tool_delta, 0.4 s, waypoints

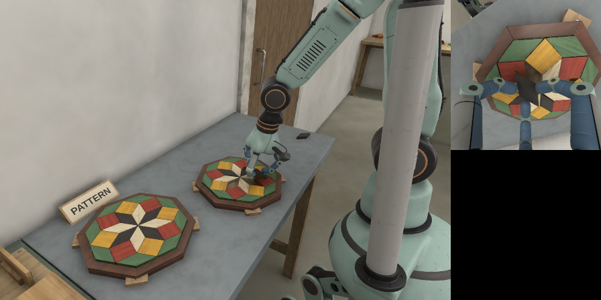R 106 474 714, -11 99 8, -99 -11 -3, 32, tips 0 -24 132, 22 13 133, -20 11 132. Base. Camera 525, 2 49 87, 100 -3 0

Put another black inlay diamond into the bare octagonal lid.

R512509506498500506485t500502499i495497497m504501499 B500500500
